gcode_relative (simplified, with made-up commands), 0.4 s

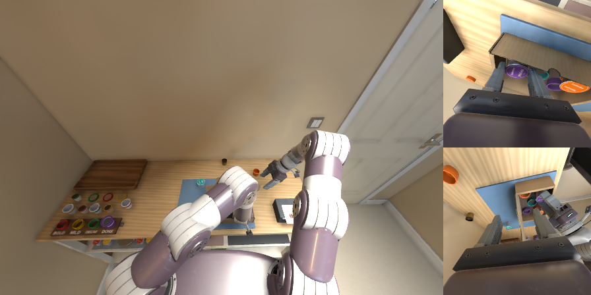R 486 -232 219, 0 46 -89, -100 -1 0, 66. L 382 -125 75, 44 -17 -88, -3 98 -21, 49. Base. Camera 26 -3 902, 73 0 -69, 0 -100 0

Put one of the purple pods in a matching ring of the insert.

T2 G91 G1 X-0.3 Y0.1 Z-5.3 A0.0 B0.0 C0.0 S47.5
